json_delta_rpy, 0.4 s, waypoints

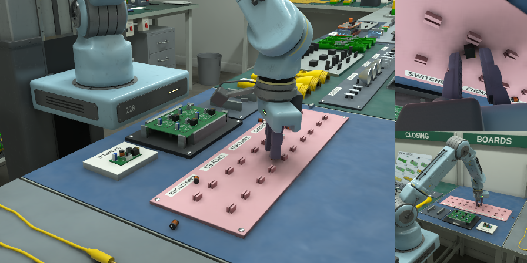R 588 -140 20, 0 -1 -100, 63 -78 1, 21. Base. Camera 839 -766 319, -50 78 -38, 84 54 0

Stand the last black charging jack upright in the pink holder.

{"arm": {"position": {"x": -0.3, "y": -0.9, "z": -5.7}, "grip": 0.30}, "base": {"forward": 0.0, "left": -0.1, "turn_left": 0.0}}
